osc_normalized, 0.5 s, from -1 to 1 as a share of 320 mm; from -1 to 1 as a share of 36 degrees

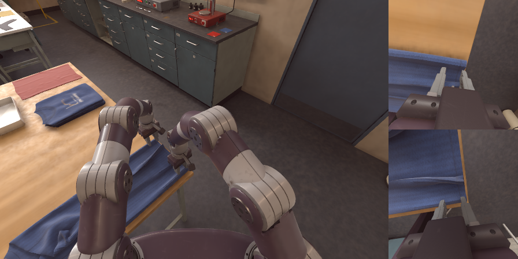R 436 61 845, 0 0 -100, 71 -71 0, 36. L 593 215 848, 1 0 -100, 70 -71 1, 36. Base. Head 0 48. Camera 22 1 1571, 67 0 -74, 0 -100 0

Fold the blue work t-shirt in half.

[0.015, 0.005, -0.076, 0.000, 0.000, 0.000, 0.23, 0.000, 0.004, -0.080, -0.001, 0.001, 0.007, 0.24, 0.000, 0.000, 0.000, 0.000, 0.000]
